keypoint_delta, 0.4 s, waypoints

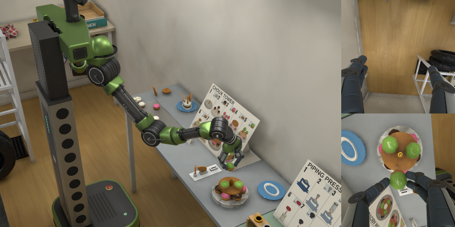R 264 1295 1519, -1 100 1, -96 -1 -28, 33, tips 0 -26 145, 12 23 146, -12 24 147. L -698 1386 2667, 0 100 0, -88 0 -48, 126, tips 0 75 145, 12 -74 147, -12 -74 147. Base. Camera 1444, 0 55 83, 100 1 0

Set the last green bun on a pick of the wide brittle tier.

R502500497497499497505499500t500502500i500500500m500498500 L500501501 B500500500
